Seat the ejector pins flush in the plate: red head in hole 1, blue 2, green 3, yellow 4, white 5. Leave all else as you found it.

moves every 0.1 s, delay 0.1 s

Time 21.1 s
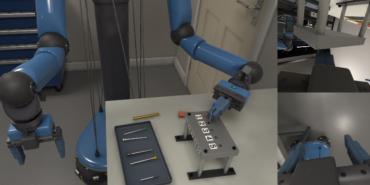C538 R435631346500600500402500479094e429588425 L552614369430519431570500429002e546597473

hold
hold
hold
L500500500
hold
hold
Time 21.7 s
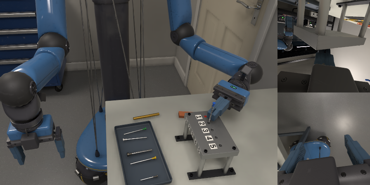C538 R435631346500600500402500479094e429588425 L552614368430520431570500428002e546597473

L500498500503500497500
L500496500506500494500
L500495500509500491500
L500496501510500490500
L500498501508500492500
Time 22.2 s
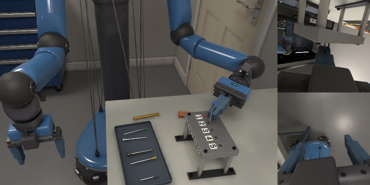C538 R435631346500600500402500479094e429588425 L552613368433534434570500429002e545597472

L501500501505500495500
L501500500503500497500
hold
hold
hold
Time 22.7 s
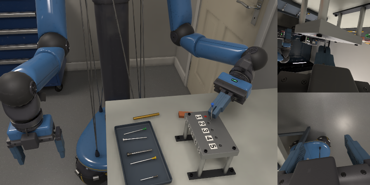C538 R435631346500600500402500479094e429588425 L552613369436543437570500429002e546596471

hold
L500500501
L500499501
L500499501
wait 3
L498500498
L496501497
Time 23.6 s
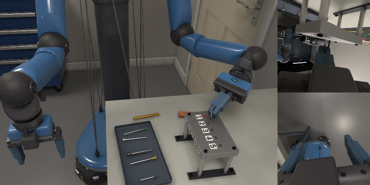C538 R435631346500600500402500479094e429588425 L552613369436543437570500429002e545597471

L496502497
L497502498
L499503499
L500504500
L501503501
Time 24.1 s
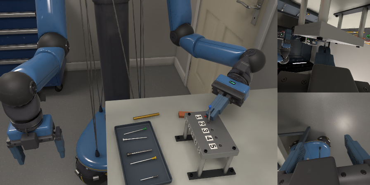C538 R435631346500600500402500479094e429588425 L551614367436543437570500429002e545597471

L501502501
L501501501
L500501501
L499501500
L498502499500500500500
L498502499499500501500
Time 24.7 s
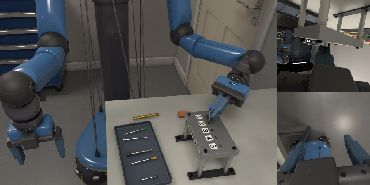C538 R435631346500600500402500479094e429588425 L551615368436543436570500429002e545597471

L499502499498500503500
L500501501495500506500
L501501502492500508500
L501501502492500508500
L502501502493500507500
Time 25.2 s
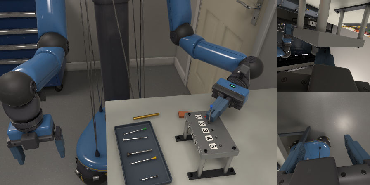C538 R435631346500600500402500479094e429588425 L552615368432527432570500429002e545597473

L501502502495500505500
L501502502497500503500
hold
L500502501
hold
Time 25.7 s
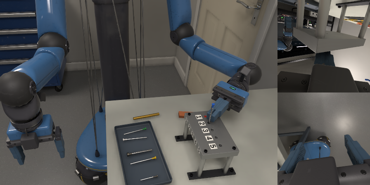C538 R435631346500600500402500479094e429588425 L552615368430519431570499429002e545597473

hold
L500501501
L500499501
L500497501
L500496501
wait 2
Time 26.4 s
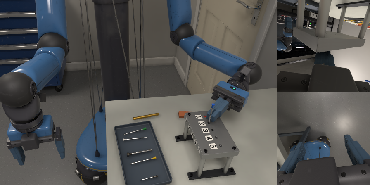C538 R435632346500600500402500479094e429588425 L552615368431521431570500429002e545597473

L500498501
L500500501
hold
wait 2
L500500501500500501510
L500500501500500501506
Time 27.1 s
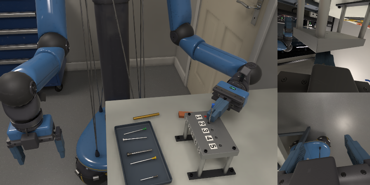C538 R435632346500600500402500479094e429588425 L552615368430520431570499429002e545597473

L500501501
L500503501
L500504501500500499508
L500502500
hold
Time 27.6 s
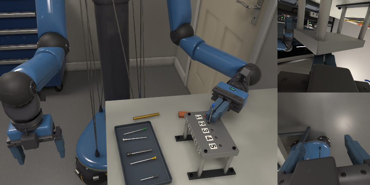C538 R435631346500600500402500479094e429588425 L552616369430520431570499429007e545597473

hold
hold
hold
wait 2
L497496502502502498500
L493492504505503495500
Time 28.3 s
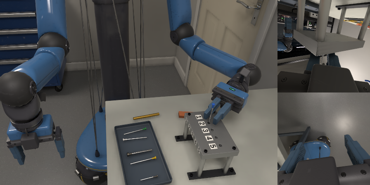C538 R435631346500600500402500479094e429588425 L552616369430520431570499429020e545597473

L483491504507504492500
L472493505509506489500
L458498507511510486500
L448504509513511483500
L446513510514511481500
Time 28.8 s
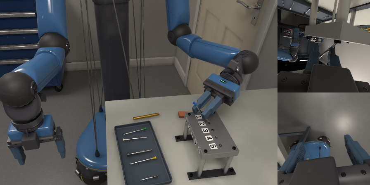C538 R435632346500600500402500479094e429588425 L537614371430546445561498420020e540598473

L449520511514511480500
L452526512513510480500
L454529513512509481500
L455528513510509482500
L457524512508509483500
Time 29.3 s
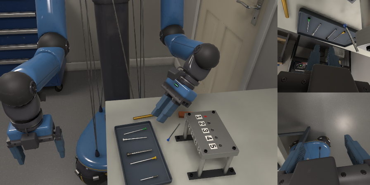C538 R435632346500600500402500479094e429588424 L509627378446580473544500410020e533597471

L465520510507507485500
L474517508506506487500
L484513505504504490500
L492509502502502493500
L497504501501501496500
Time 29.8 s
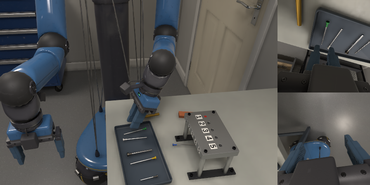C538 R435632346500600500402500479094e429588425 L494637382466593488534500406020e527596466

hold
hold
hold
hold
L501500499500506500500
L502500499500513499500
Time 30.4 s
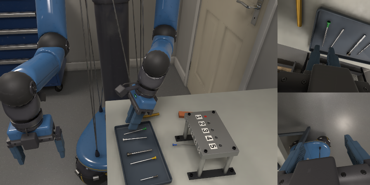C538 R435631346500600500402500479094e429588425 L494638382468594489532500405020e527596465

L504500499501520499500
L505500498500526499500
L506500498500529498500
L507500498500530498500
L508500497500530498500
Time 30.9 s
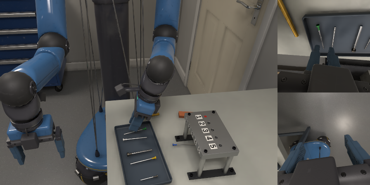C538 R435631346500600500402500479094e429588425 L497638381469595504487500401020e526592456

L509501497499530498500
L509501496499530498500
L510502496499530498500
L510501496499531499500
L511501496499531499500
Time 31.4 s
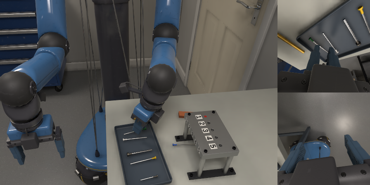C538 R435631346500600500402500479094e429588425 L502639379479596518435500424020e525587446

L512501495499530499500
L512502495499530499500
L513501495499531499500
L514501495499531499500
L514500495500530500500
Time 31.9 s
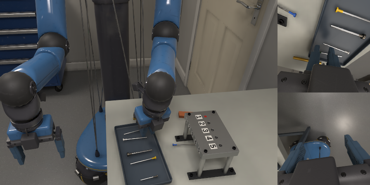C538 R435632346500600500402500479094e429588425 L509640376493597525404500474020e524583440

L513500496500530500500
L514499496500531499500
L514499496501531499500
L513498496502530499500
L513498497502530499500
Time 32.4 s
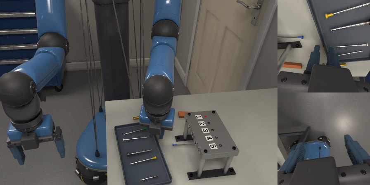C538 R435631346500600500402500479094e429588425 L516640374509596526405500531020e523581437

L512497497502531498500
L512497497502531497500
L511497497502530497500
L511498498503530497500
L510498498503530497500
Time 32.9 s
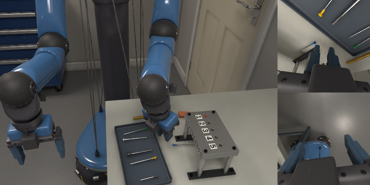C538 R435631346500600500402500479094e429588425 L523638372526594520438501579020e522583439

L510498498502530496500
L509499498501529495500
L507500499501527495500
L505501499501520496500
L503502499501513498500
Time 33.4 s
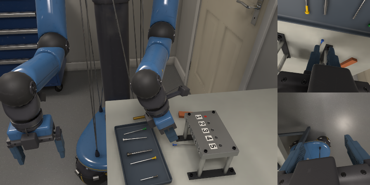C538 R435631346500600500402500479094e429588425 L528638371541591505487501599020e521587446

L502501499501506499500
hold
hold
hold
L505505500500501500489
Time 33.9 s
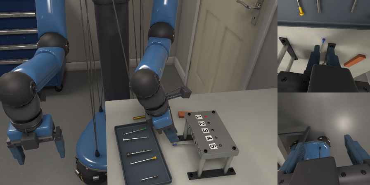C538 R435632346500600500402500479094e429588425 L528638370542591502496500600020e521587447

L511511499
L512514499
L510513498
L506513499499501500500
L502511500
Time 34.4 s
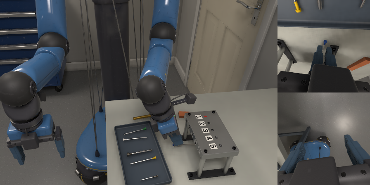C538 R435631346500600500402500479094e429588425 L533644370542591502497500600009e523588447

L500506501
hold
L499501500500500500491
hold
hold
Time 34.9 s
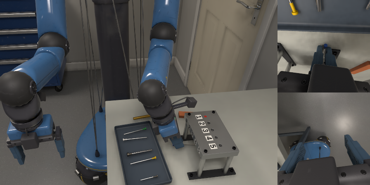C538 R435631346500600500402500479094e429588425 L534647370543590501497500600009e523588447

L500501500
hold
hold
L500501500
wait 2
L495494500
L489486500
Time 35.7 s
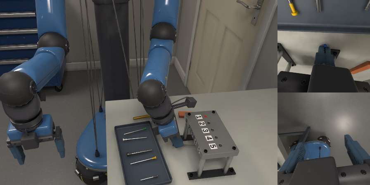C538 R435631346500600500402500479094e429588425 L533646370542591501497500600002e523588448

L483478499499498502500
L478472498498497505500
L474467497497495509500
L474466496495493513500
L481467495494492514500
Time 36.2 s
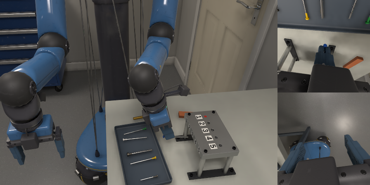C538 R435631346500600500402500479094e429588424 L522632369533594499491504600002e521587446

L490469495494492515500
L497471496494492515500
L503473497494492515500
L506474498494493515500
L509476499493493515500
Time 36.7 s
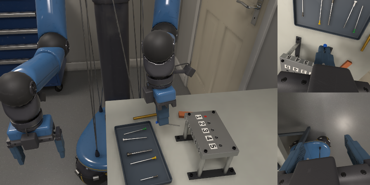C538 R435631346500600500402500479094e429588425 L519615366506599490474511596002e526587446

L512479498493493515500
L515481498494493515500
L517484499495493515500
L519487500495493516500
L521489500495492516500
